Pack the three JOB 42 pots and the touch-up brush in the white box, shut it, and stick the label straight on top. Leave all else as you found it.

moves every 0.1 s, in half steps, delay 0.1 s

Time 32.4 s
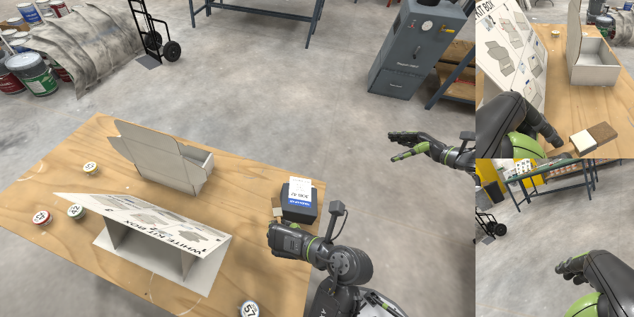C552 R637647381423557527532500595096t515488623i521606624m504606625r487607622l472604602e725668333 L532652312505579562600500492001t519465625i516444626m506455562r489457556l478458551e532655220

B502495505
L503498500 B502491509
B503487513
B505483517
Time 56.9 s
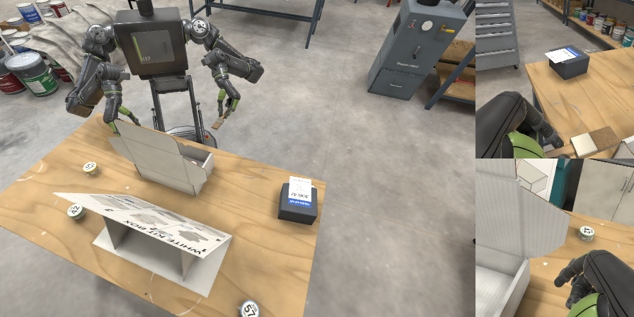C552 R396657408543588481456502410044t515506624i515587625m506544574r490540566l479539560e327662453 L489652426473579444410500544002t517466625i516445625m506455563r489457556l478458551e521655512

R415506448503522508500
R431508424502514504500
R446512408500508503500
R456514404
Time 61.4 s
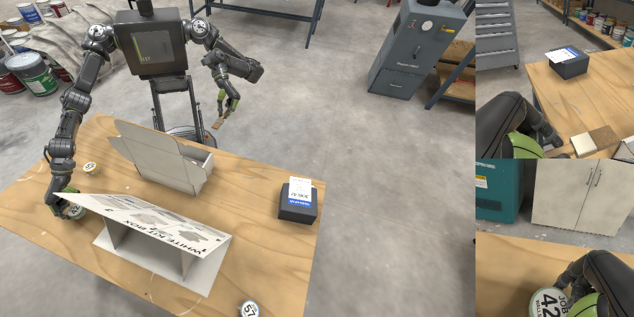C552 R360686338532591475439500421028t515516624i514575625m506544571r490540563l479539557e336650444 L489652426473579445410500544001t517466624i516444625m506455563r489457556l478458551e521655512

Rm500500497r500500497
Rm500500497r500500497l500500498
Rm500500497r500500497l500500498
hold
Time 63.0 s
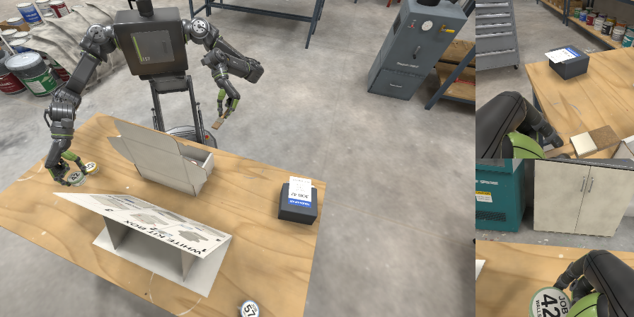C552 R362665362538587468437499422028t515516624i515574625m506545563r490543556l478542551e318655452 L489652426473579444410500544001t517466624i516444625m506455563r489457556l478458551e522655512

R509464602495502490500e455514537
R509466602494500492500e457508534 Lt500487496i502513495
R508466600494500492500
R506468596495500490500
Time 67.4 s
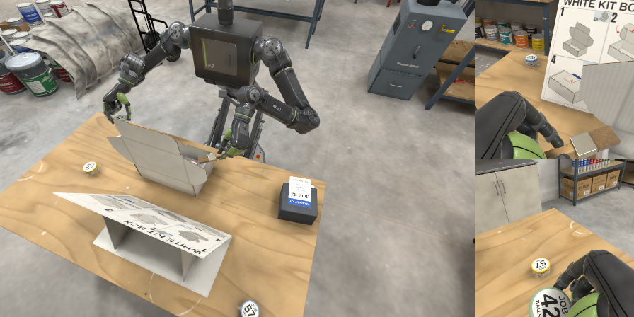C552 R386652419518579441404500471028t515516624i515574625m506545563r490543556l478542551e372660509 L486655377442580484475501597001t517466624i516444625m506455563r489457556l478458551e572658425

L425508512501536499500t502480493i504520492e466500484
L425508512500536497500t502477491i504522490e464498483
L425508512499536499500t503475490i505525489e460500484
L425508512500534500500t503472488i505527486
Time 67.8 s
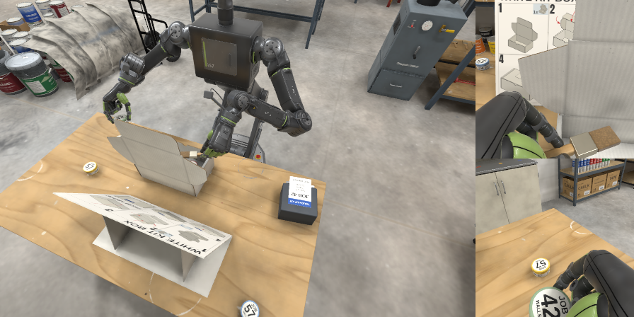C552 R386652420518579441404500471028t515516624i515574625m506545563r490543556l478542551e372660509 L469657380441581501502501600001t517465624i516444625m506455563r489457556l478458551e564658421

L425508512500534500500i505527486
L425510512499536499500
L427510514499536499500
L427508514499534499500
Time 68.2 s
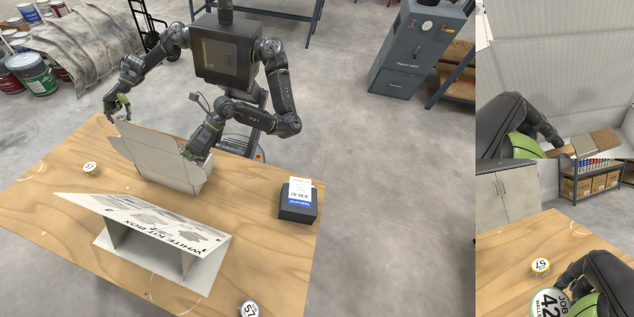C552 R386652420518579441404500471028t515516624i515574625m506545563r490543556l478542551e372660509 L452660384444581517529501596001t517465624i517445625m506455563r489457556l478458551e553658418

L428508512501532499500
L435508511501530499500
L462502506500518500500
L489498503499506501500
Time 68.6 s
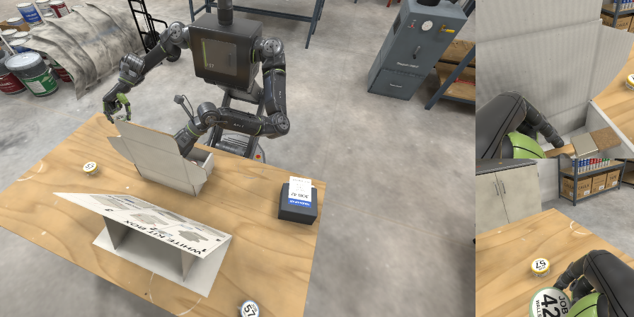C552 R386653420518579441404500471028t515516624i515574625m506545563r490543556l478542551e372660509 L437662387451582530551499586001t517465624i517445625m506455563r489457556l478458551e540656416

Lt503475490i504524489
Lt502483494i503516493m500500499
Lt502487496i502512495
Lt501487496i501513495
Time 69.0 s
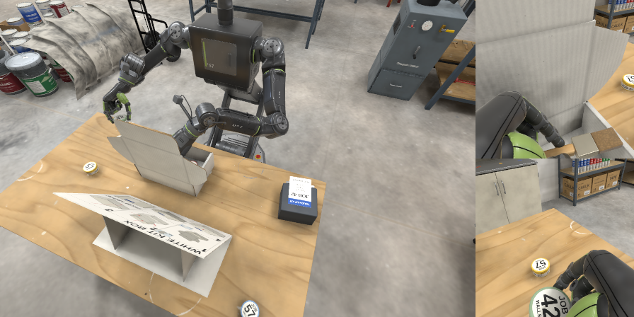C552 R386652420518579441404500471028t515516624i515574625m506545563r490543556l478542551e371660509 L437662387451582530552500585001t517465624i518444626m506455562r489457556l478458551e539656416

L504498501
L506498500
hold
hold
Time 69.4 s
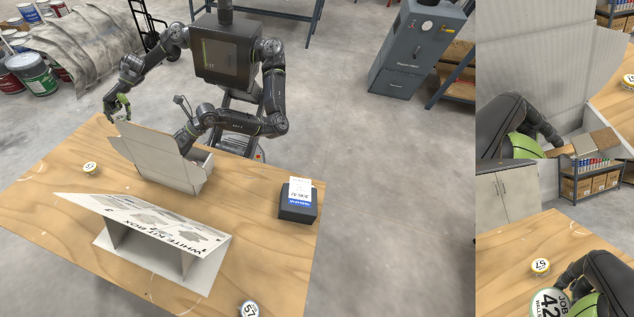C552 R386652420518579441404500471028t515516624i515574625m506545563r490543556l478542551e371660509 L437662387451582530552500586001t517466625i516444625m506455562r489457556l478458551e539656416

hold
L497528503
L496558504
L497572503t502485495i502515494m500500501
L499572501t502487496i502513495
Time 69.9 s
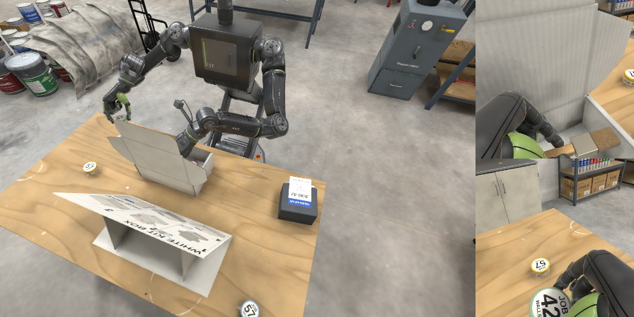C552 R386652420518579441404500471028t515516624i515574625m506545563r490543556l478542551e371660509 L436670387451582530552500586001t517466625i516444625m506455562r489457556l478458551e540661419

L501566501e508524515
L503558503e507518512
L504548501
L501536501
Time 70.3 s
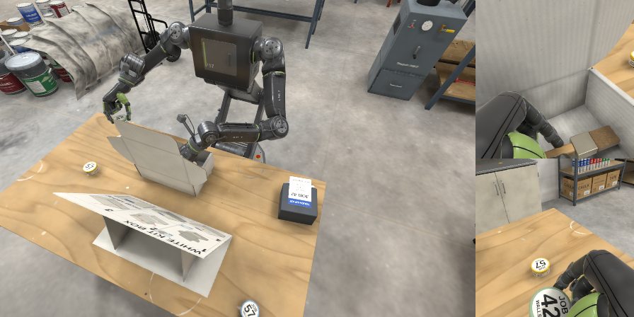C552 R386652420518579441404500471028t515516624i515574625m506545563r490543556l478542551e372660509 L436685387451582530552500585001t517466625i516444625m507455563r489457556l478458551e542666422

L501520501
hold
Lt501485495i503514494
Lt501482494i503517493
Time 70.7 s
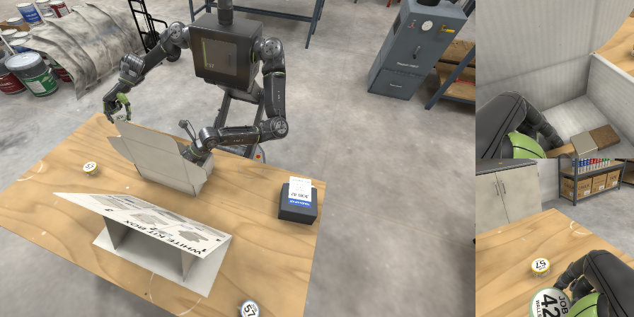C552 R386652420518579441404500471028t515516624i515574625m506545563r490543556l478542551e372660509 L436688387450582530552500586001t517466625i516444625m507455563r489457556l478458551e542667423

Lt501486496i502514495
Lt500495499i500505499
Lt500501500i500499500
Lt500503500i500497500
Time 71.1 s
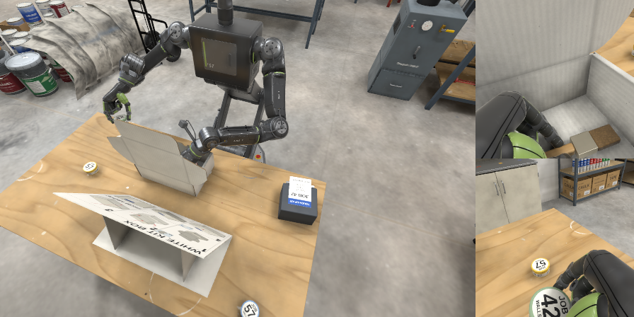C552 R386652420518579441404500471028t515516624i515574625m506545563r490543556l478542551e372660509 L436688387450582530552500586002t517466625i516444626m507455563r489457556l478458551e542667423

Lt500505500i499495500
Lt499509500i499489500m500502503r500502504l501502503
Lt497510500i498487500m500501504r500501503l500501503
Lt497508499i499488499m500500505r500502506l501502505
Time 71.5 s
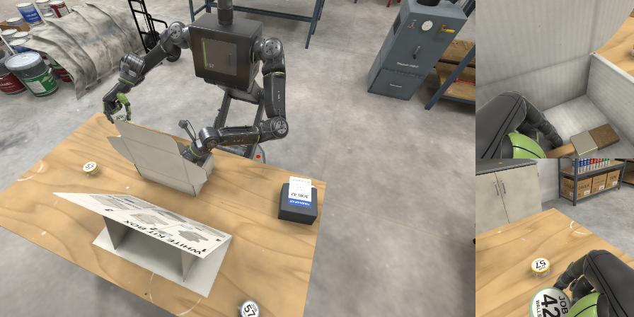C552 R386652420518579441404500471028t515516624i515574625m506545563r490543556l478542551e372660509 L436688387450582530552500586008t518471625i516440625m507455564r490458557l478459552e542667423

Lt496506499i499492499m500500504r500500504l500501503
Li499495500m500500502r500500504
Lt498499501i500500501m500501506r500501504l501500504
Lt498497501
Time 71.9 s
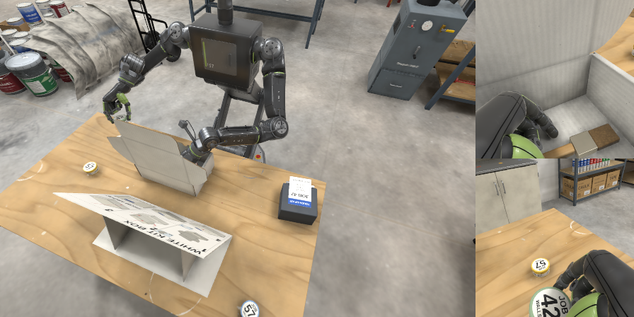C552 R386652420518579441404500471028t515516624i515574625m506545563r490543556l478542551e372660509 L436688387450582530552500586020t516477623i515428624m507456569r490459563l478461556e542667423

Lt499497501i501503501
Li500504500
Lt499492499i501507499m500499500l500500499
Lt500481495i502516496m500500497r500500497l500500497
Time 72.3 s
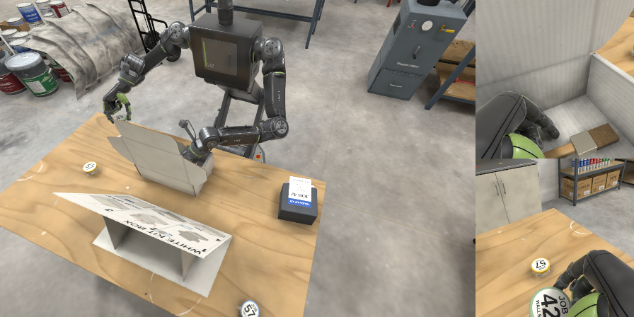C552 R386652420518579441404500471028t515516624i515574625m506545563r490543556l478542551e372660509 L436688387450582530552500586017t516476625i515430625m507457574r490460566l479461560e542667423

Lt501476493i503520494
Lt498506501i499495502m500500501r500500501l500500501
Lt497513502i498490502l500500502
Lt497514502i498490502
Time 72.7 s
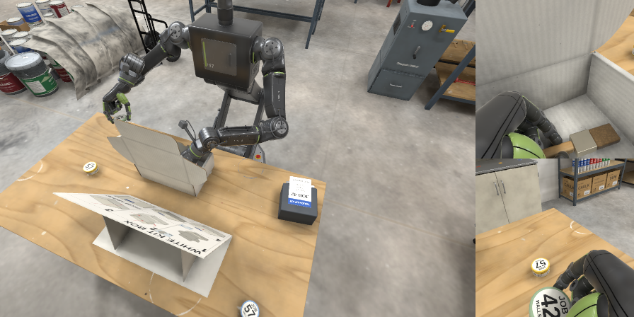C552 R386652420518579441404500471028t515516624i515574625m506545563r490543556l478542551e372660509 L436688387451582530552500586004t516466623i516438625m507457573r490460565l478461558e542667423

L503496500t497511502i498493501
L501474501t498508501i499496501
L501446501i500499500
L501422501t500498500i500503500
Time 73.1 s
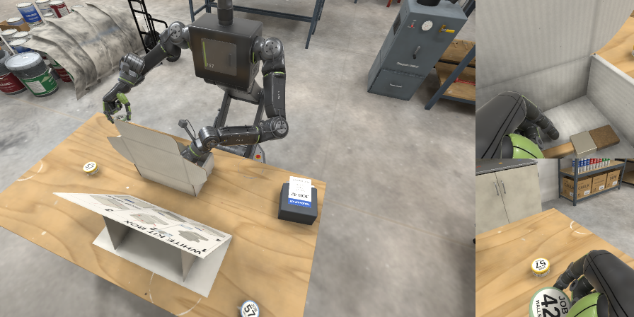C552 R386652420518579441404500471028t515516624i515574625m506545563r490543556l478542551e372660509 L436686387451582530552500586020t514478625i514429626m507456574r490460566l478461559e542666422

L503414503t501495500
L501420501i500502500
L501434501
L501460501
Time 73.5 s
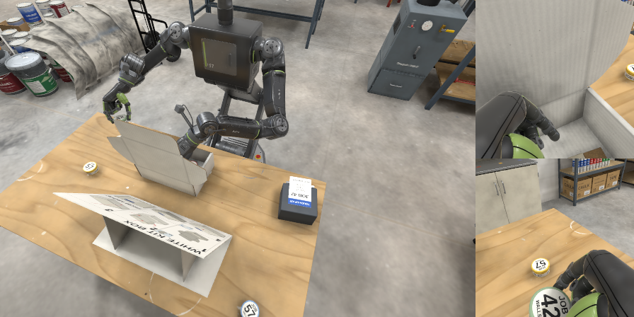C552 R386652420518579441404500471028t515516624i515574625m506545563r490543556l478542551e371660509 L436670387451582529552500586016t515475625i514432626m507456574r490460566l478461559e540660418

hold
hold
hold
R515498495500484503500 L535490497500486506500
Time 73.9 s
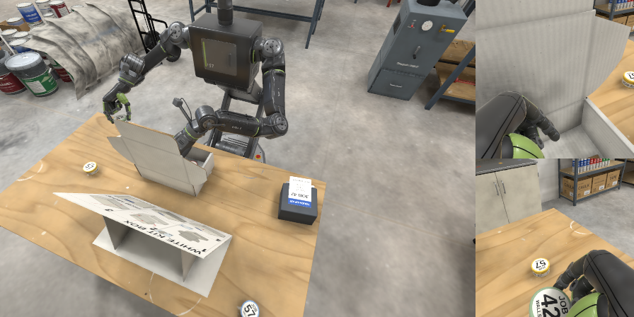C552 R386652420518579441404500471028t515516624i515574625m506545563r490543556l478542551e371660509 L436665387451582530552500586015t515475625i515432626m507456574r490460566l478461559e539657416

R529500489502470504500 L568482492499472510500
R536500487502466504500 L582480489500466511500
R535500486500464506500 L580480490500466511500
R533502485500464506500 L580480490500466511500e566510520
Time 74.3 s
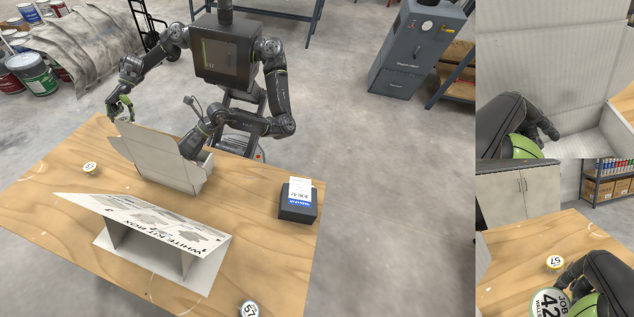C552 R391653418526580446411498455028t515516624i515574625m506545563r490543556l478542551e371660510 L447662385442579520536503593015t515474625i515432626m507456574r490460566l478461559e549661419

R533502485500464506500 L578480490499466513500e563506523
R533502485502464504500 L578480490499466513500
R533500485502464504500 L579478489502466513500
R533500485500462506500 L579480489502466513500
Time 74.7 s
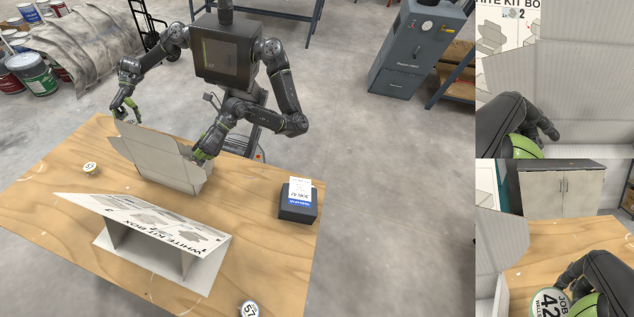C552 R399654414537582455427496432028t515516624i515574625m506545563r490543556l478542551e371659510 L464658381431573503510505599015t515474625i515432626m507456574r490460566l478461559e563663424

R533500485500464506500 L578480490500466511500
R535502486502464504500 L576480492500466511500
R535502486502464504500 L576480492499464513500
R533502485500464506500 L578480490499464513500
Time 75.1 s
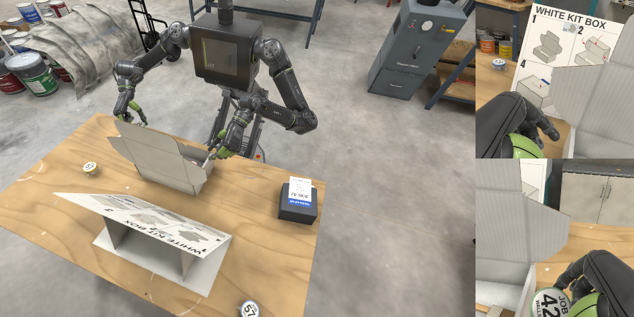C552 R407655411544584468449494414028t515516624i515574625m506545563r490543556l478542551e371658507 L481653378427566484483504598015t515474625i515432626m507456574r490460566l478461559e574664431

R533500485500464506500 L576480489500466511500
R533500485502464504500 L572480491500468511500e532492519
R533502485502464504500 L565482492499470510500
R535502486502464504500 L539488496500480506500
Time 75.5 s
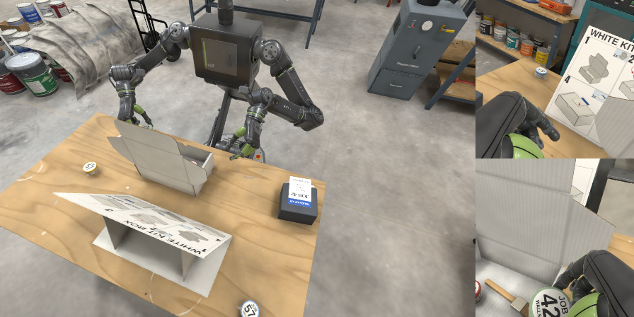C552 R414656407548586482475494403028t515516624i515574625m506545563r490543556l478542551e373657500 L498649374427559465457501590015t515474625i515432626m507456574r490460566l478461559e582664436

R535502486500464506500 L513494501
R533502485500464506500
R533502485502466504500
R535500486502466504500
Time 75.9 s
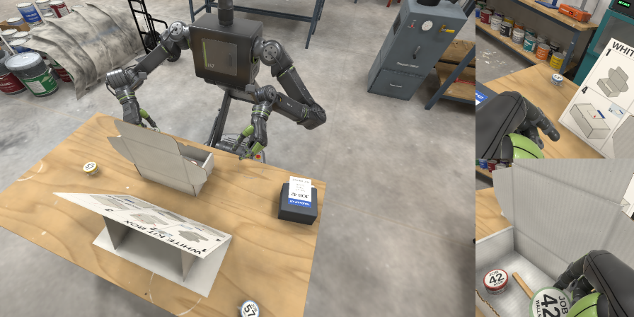C552 R422657404547588497503495400028t515516624i515574625m506545563r490543556l478542551e376656492 L503647373429557459449500586015t515474625i515432626m507456574r490460566l478461559e584663437

R535500486500464506500
R536500485499464504500
R536502485502464504500
R535502486502464504500
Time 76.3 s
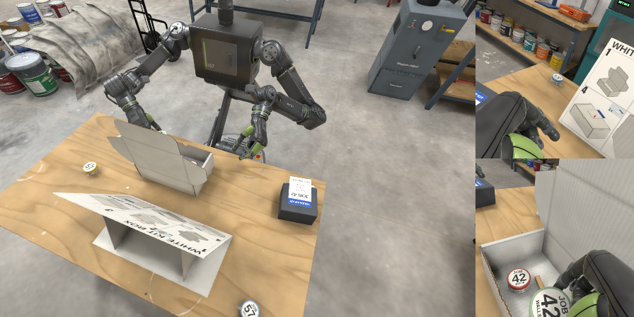C552 R430658401543590510531496405028t515516624i515574625m506545563r490543556l478542551e381654482 L503647374429557459449500586015t515474625i515432626m507456574r490460566l478461559e584663437

R535502486500466506500
R535502486500466506500
R534500488502468504500
R520498494500480503500
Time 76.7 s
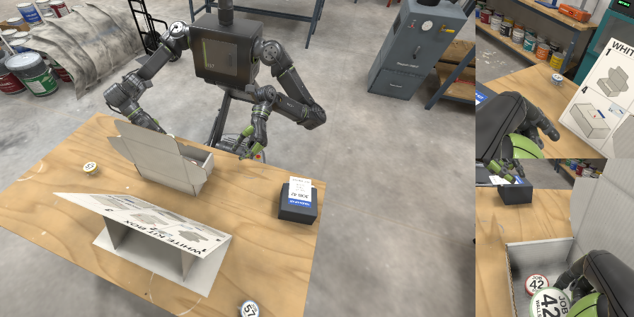C552 R437659398535591522555499417028t515516624i515574625m506545563r490543556l478542551e388649472 L503647373429557459449500586015t515474625i515432626m507456574r490460566l478461559e583663437

R506498500
hold
hold
hold
